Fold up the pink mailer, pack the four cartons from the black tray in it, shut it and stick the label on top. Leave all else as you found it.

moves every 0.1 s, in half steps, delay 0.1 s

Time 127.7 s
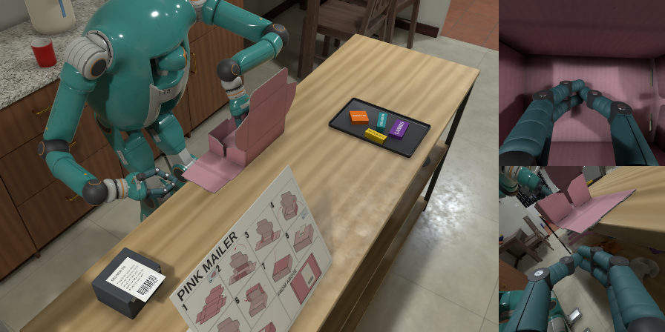C544 R441758504585524547535541416000t500493644i512502646m488502646e341752531 L503748550534591476442500419000t500504644i512496646m488496643e522699627

R501498498
hold
hold
R519502507 L498518499
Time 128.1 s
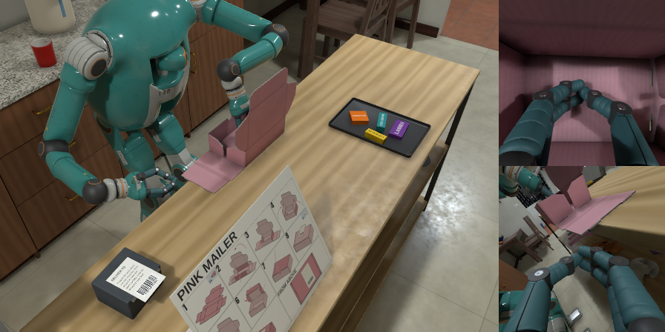C544 R441757504585524547535541416000t500493644i512502646m488502646e341751531 L503748550534591476442500419000t500504644i512496646m488496643e522699627

R537502516e523512503
R542502519e527514504 L498520499
R538500517
R530486512506498505500
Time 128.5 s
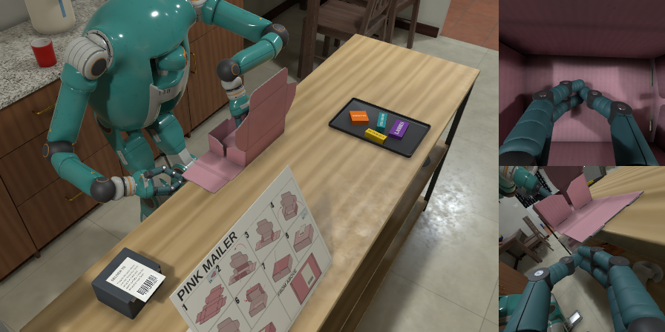C544 R447757507585524547535541416000t500493644i512502646m488502646e345753532 L503748550534591476442500419000t500504644i512496646m488496643e522699627

R520470505513496513500 Lm500498503
R513460500518496518500
R512460499525496521500
R516466499530498524500i500498499 Li500502499
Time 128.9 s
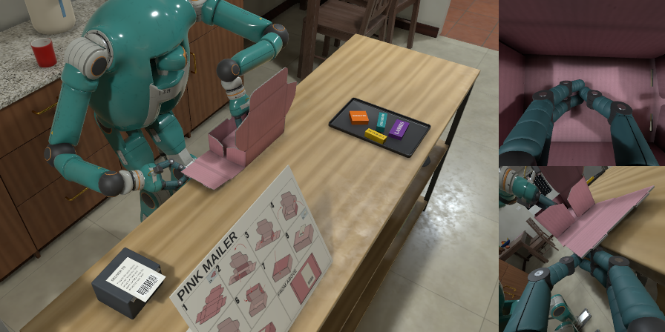C544 R452752509581527551533551421000t500493644i512502646m488502646e348752526 L503748550534591476442500419000t500504644i512496646m488496643e522699627

R519474498534500526500
R521476499538500528500t500497501i500503500m500503500
R522476500537502529500t500491501i500511501m500511500
R530472499536504531500t500488501i500513500m500516500
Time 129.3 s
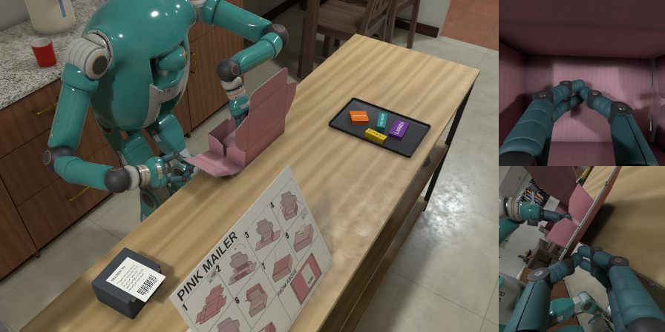C544 R455745509575528560522575437000t500493644i512502646m488503646e352748516 L503748550534591476442500419000t500504644i512496646m488496643e522699627

R538468496535508533500t500489501i500514501
R542466496534510535500t500492501
R541466498532510534500t500494501m500504501
R539468506526508529500t500485500i500511500m500511501e538484470
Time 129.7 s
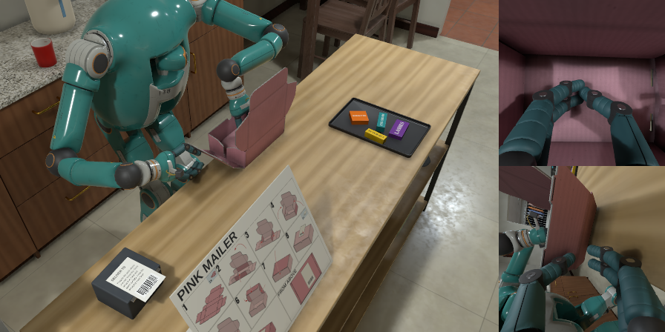C544 R463738509571529564499592460019t500481645i512517647m488517646e359743507 L503748550534591476442500419000t500504644i512496646m488496643e522699627

R538472517518506522500t500490500i500505500m500505500e536488478
R539478530508504515500t500484499i500511500m500511500e529492486
R538484541499502506500t500480499i500514500m500514500
R537494547496500504500t500480499
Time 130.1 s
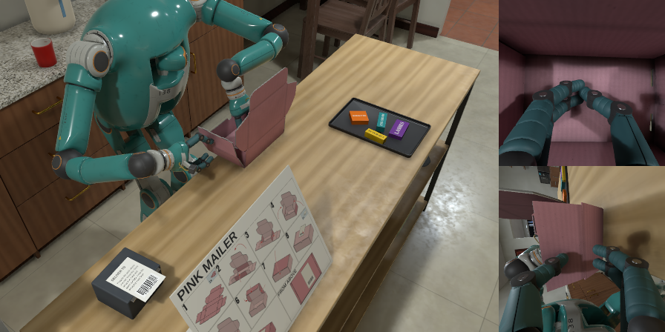C544 R470732512568532566482595473036t500471645i512524647m488524647e366740501 L503748550534591476442500419000t500504644i512496646m488496643e522699627

R536502549494500504500t500485499
R530508546487502507500
R524514541480504513500t500501501i500497500m500497500
R516514530471504519500t500513502
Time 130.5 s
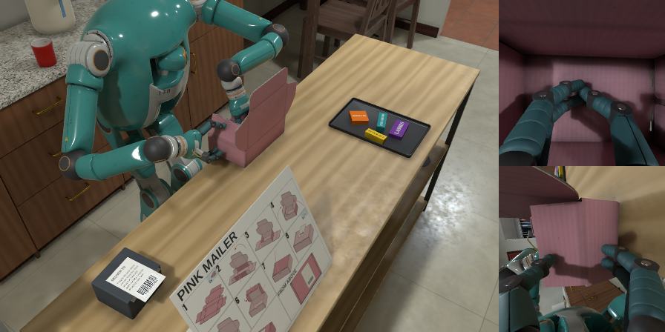C544 R478731523567537564478593469069t500451644i512537647m488537647e372739500 L503748550534591476442500419000t500504644i512496646m488496643e522699627

R510514521462502523500t500514502
R508518515460502527500t500513501m500499500
R508518511461502530500t500503499i500496499m500496499
R509520509461500530500t500501499i500496499m500495499e567460478
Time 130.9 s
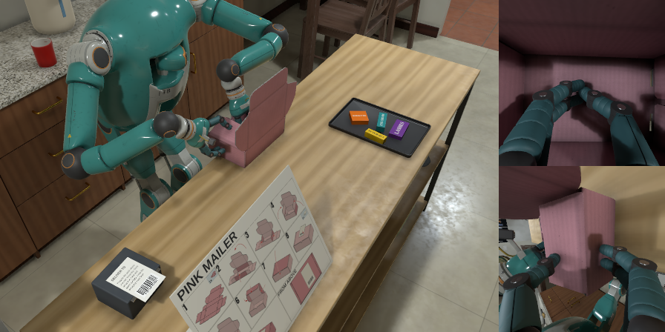C544 R481734529560564548462575446058t500460646i512534647m488536647e379730492 L503748550534591476442500419000t500504644i512496646m488496643e522699627

R507522508462500528500t500504499i500493499m500493499
R503522508464502522500t500505500m500495500 Lt500499499
R498522508464502518500t500505500i500495500
R497522510465502516500t500504500i500496500m500496501
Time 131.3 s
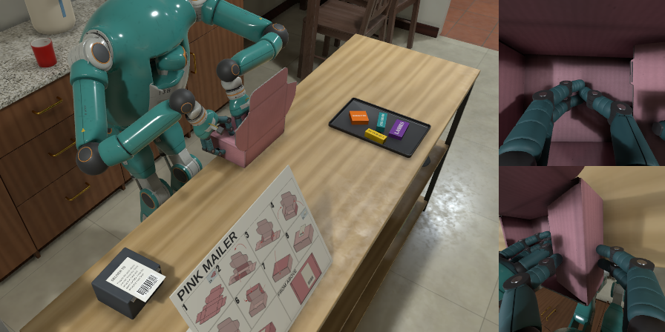C544 R482739531546585525449548429049t500463645i512528646m488531646e393722489 L503748550534591476442500419000t500504644i512496646m488496643e522699627

R497522510468502515500t500504500i500496500m500496500
R496520509475502510500t500504500i500496500m500496500 Lt500499500
R494516504484502505500t500504500i500495500m500496500
R493512501487502503500t500504499i500494499m500495499
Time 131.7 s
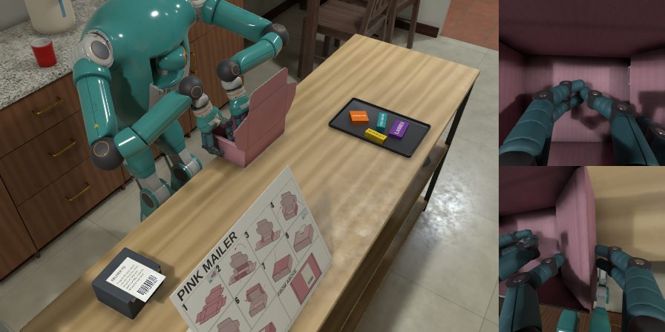C544 R481743532538593504444526421045t500465645i512526646m488528646e403718489 L503748550534591476442500419000t500504644i512496646m488496643e522699627

R493512501487500503500t500506499i500494499m500495499
R493512501489500504500t500507499i500494499m500495499
R494508499490500502500t500507499i500494499m500495500e506490496
R496506500t500507499i500493498m500494499e503490495
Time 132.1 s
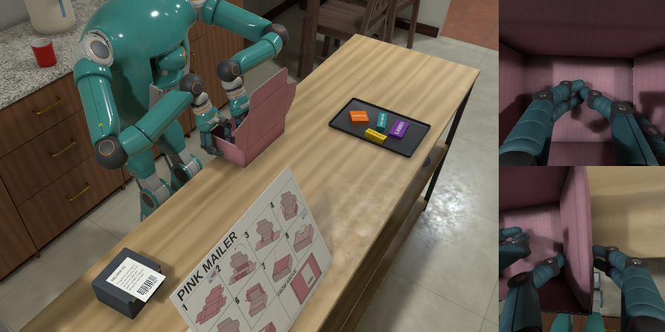C544 R479745532536593494443517420038t500469644i512522646m488524646e405718490 L503748550534591476442500419000t500505644i512496646m488496643e522699627

Rt500508499i500492498m500494499
Rt500508499i500491498m500494499
Rt500508498i500490498m500493499
Rt500508498i500489497m500491498
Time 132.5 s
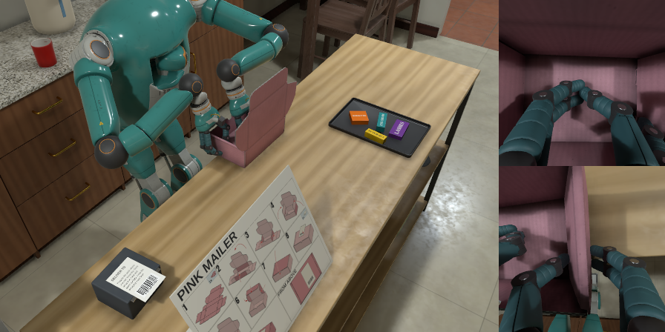C544 R478746532535593490442514419028t500475644i512518645m488520645e406717489 L503748550534591476442500419000t500505644i512496646m488496643e522699627

Rt500509498i500488497m500490498
Rt500509498i500488497m500490498
Rt500509497i500487496m500489497 L498516499m500499503
R500504500500494500500t500508498i500489497m500491498 L497492501
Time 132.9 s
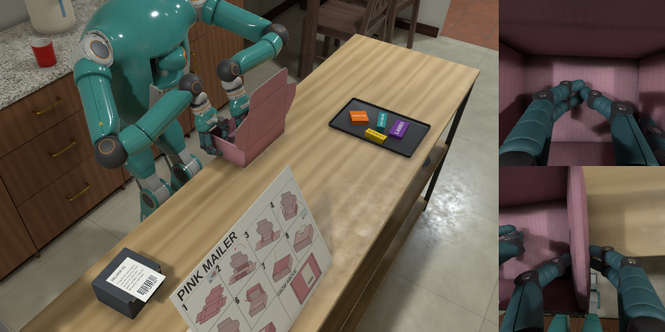C544 R478746532535593490442513419022t500478644i512516646m488518646e406716489 L503748550534591476442500419000t500504644i512496646m488496643e522699627

R497506496500490500500t500504499i500491497m500493498 L498466499498498504500
R496504498500492500500t500502500i500494498m500497499 L499448488487494509500
R498506499t500501500i500496499m500500501 L497450479476492517500
Rt500501500i500497499m500501500 L494460468464488527500
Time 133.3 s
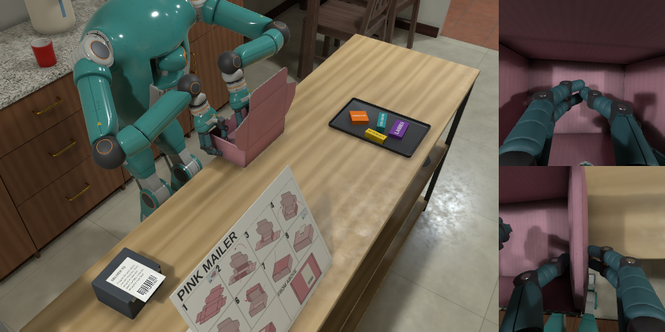C544 R478746531536593491446513417023t500475645i512515646m488516646e404716488 L503742548531591473443495418000t500505645i512496646m488495646e523697628

Rt500499500i500498499m500502500 L491466460454484535500
R500504500i500499500 L491470455450484538500t500498499
Rt500501500m500499500 L491470455450484538500m500501500
Rt500505499i500498500m500497500 L489470454450484538500
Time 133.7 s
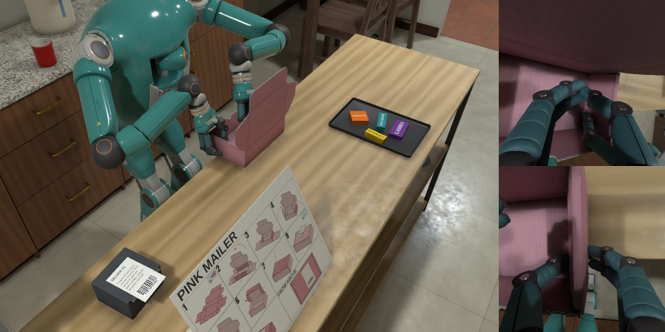C544 R478746531536593491446513417026t500473645i512515646m488517646e404716488 L500733539514584447458456420000t500505645i512496646m488495646e524703635

Rt500507499i500495499m500495499 L489472454450484538500
Ri500496499 L489474454450484538500
Rt500505499i500495499m500497499 L489476454452484534500
Rt500503499i500497499m500498499 L484488456465488525500
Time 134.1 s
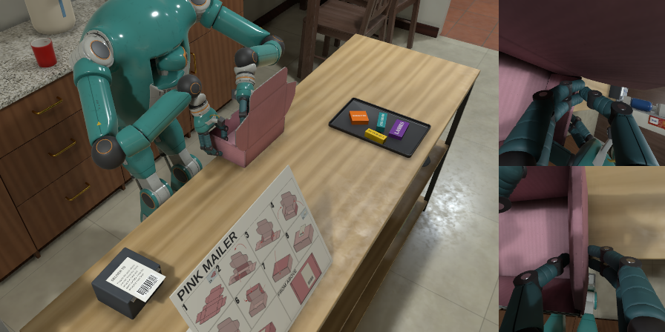C544 R478746532536593492447513417024t500475645i512515646m488516646e404716488 L498725527501556417489418444000t500504644i512496646m488496646e520717641

Rt500501500m500499500 L478502458479494516500
Ri500498500 L474512458489498508500
Rt500501500i500499500 L472518462
Rt500501500m500499500 L479524474
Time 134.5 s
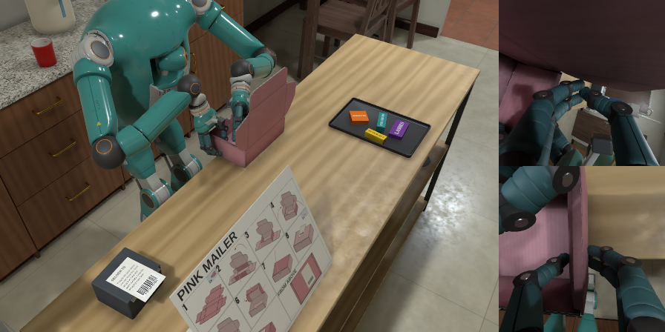C544 R478746531536593492446513417025t500474646i512515646m488516646e404716488 L492725517499544410500410456000t500504644i512496646m488496646e513728637

Ri500499500m500501500 L491530487
L499534497
Rt500501500 L499532502
Ri500499500 L501528503i500501500
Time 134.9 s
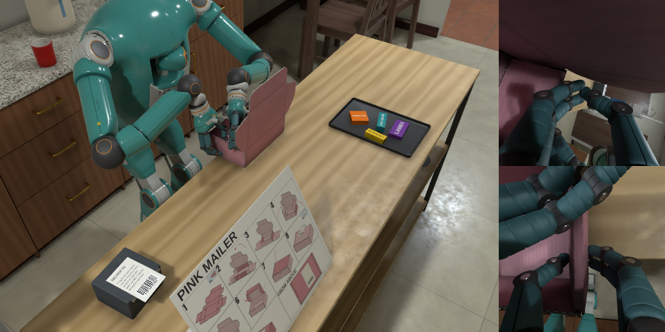C544 R478746532536593492447513417026t500473646i512516647m488517646e404716488 L490730515499543410500410457000t500505645i512497646m488498645e509731635

L502526501t500497499m500496501
hold
Rt500500499
Rt500503499i500498499m500498500 L501524498
Rt500510497i500493498m500493498 L501526498t500497498
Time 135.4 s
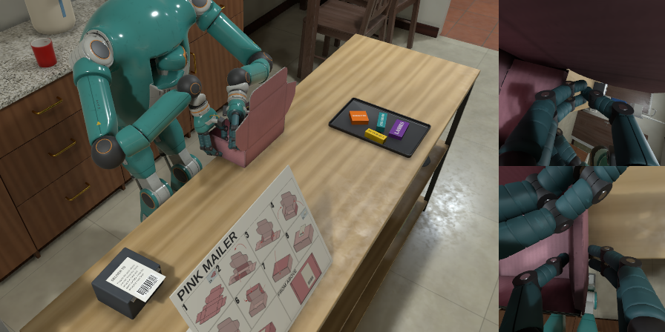C544 R478746532536593492446513417027t500473645i512516647m488517646e404716488 L490731515499543410499410457000t500507645i512499645m488501644e509731635

R500502496t500517495i500488496m500489496 L503528499m500494501
Rt500516495i500487495m500488496
R498500495t500516495i500487495 Lm500492502
Rt500519493i500486494m500488495
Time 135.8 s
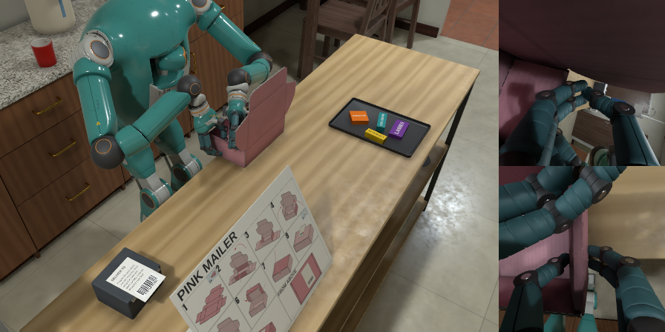C544 R477746531536593492447513417022t500475645i512514646m488515646e404716488 L490731515499543410500410457000t500508645i512500645m488502643e509731635

R498500495t500521492i500485494m500487495
R498500495t500523491i500484493m500485494 Lt500497499
R498500495i500484493 L502524501i500497501
R498500495m500486494 L503522499
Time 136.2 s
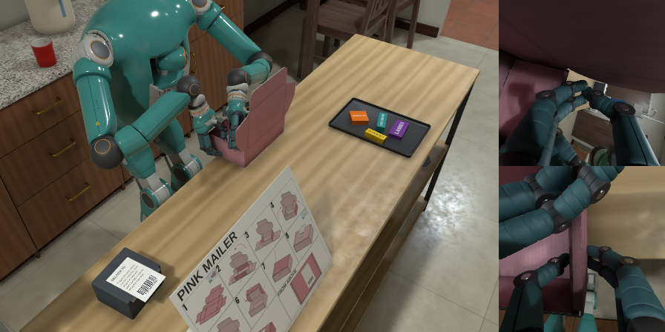C544 R477746531536593492447513417021t500475645i512513646m488513646e403716488 L490731515499543410500410457000t500508645i512500645m488502643e509731635

L503518499m500491503
L503514499
L503512499t500498499m500491502
L501508498
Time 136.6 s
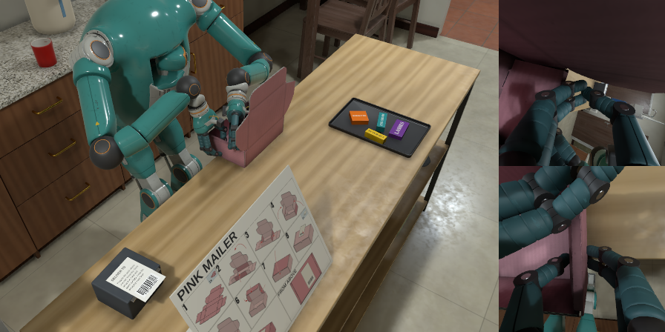C544 R477746531536593492447513416020t500476645i512513646m488513646e403716488 L490730515499544410500410456000t500508645i512499645m488501644e509731635

L501506498
L500502500i500499500
L500500500
hold
